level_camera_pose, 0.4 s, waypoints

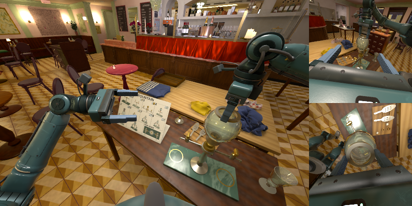R 264 249 288, 0 100 0, 67 0 74, 80. L -70 212 285, 99 7 9, 9 11 -99, 110. Base. Head 0 36. Camera 1437, 0 59 81, 100 0 0
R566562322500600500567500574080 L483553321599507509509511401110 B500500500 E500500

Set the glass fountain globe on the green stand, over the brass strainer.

R564562321500600500565500576070
